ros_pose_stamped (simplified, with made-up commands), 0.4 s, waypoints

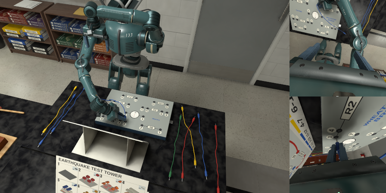R 511 140 881, -29 63 -72, -90 -43 -1, 12. L 349 -48 1260, 0 0 -100, 0 -100 0, 110. Base. Camera 1206 442 1883, -66 -16 -73, -26 97 2
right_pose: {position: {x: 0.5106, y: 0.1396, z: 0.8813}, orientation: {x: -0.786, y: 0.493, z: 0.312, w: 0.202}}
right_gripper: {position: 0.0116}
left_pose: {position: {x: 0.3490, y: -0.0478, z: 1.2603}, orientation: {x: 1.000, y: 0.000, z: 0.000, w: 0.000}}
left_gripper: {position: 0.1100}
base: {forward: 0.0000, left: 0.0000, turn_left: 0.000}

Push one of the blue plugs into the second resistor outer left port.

right_pose: {position: {x: 0.5103, y: 0.1397, z: 0.8743}, orientation: {x: -0.786, y: 0.493, z: 0.312, w: 0.202}}
right_gripper: {position: 0.0003}
left_pose: {position: {x: 0.3489, y: -0.0478, z: 1.2605}, orientation: {x: 1.000, y: 0.000, z: 0.000, w: 0.000}}
